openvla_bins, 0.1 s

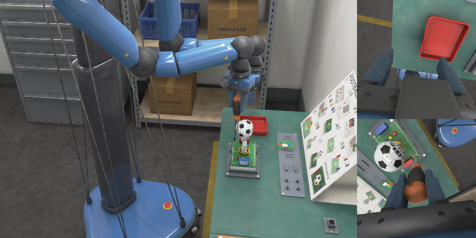R 208 -49 1451, 2 80 60, -83 -32 46, 33. L 296 -94 1668, 3 80 60, -14 60 -79, 82. Base. Camera 1045, -3 -80 -60

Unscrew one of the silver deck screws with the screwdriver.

128 128 128 129 164 155 0 128 128 128 128 128 128 224 128 128 128
